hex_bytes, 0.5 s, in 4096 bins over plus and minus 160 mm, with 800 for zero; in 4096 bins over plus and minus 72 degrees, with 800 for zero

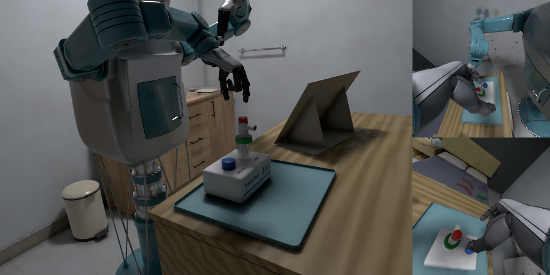R 70 132 747, 14 99 7, 59 -3 -81, 41, tips 15 8 125, 15 85 125, 7 44 74. L 50 -30 967, -26 97 4, 15 0 99, 41, tips 15 -8 125, 15 -86 126, 6 -43 74. Base. Camera 406, -3 31 95, 100 8 0

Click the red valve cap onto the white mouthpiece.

5F48A881479093C9AF92780080080080080080080080080080080080080080080090C800800800800800800800800800800800800
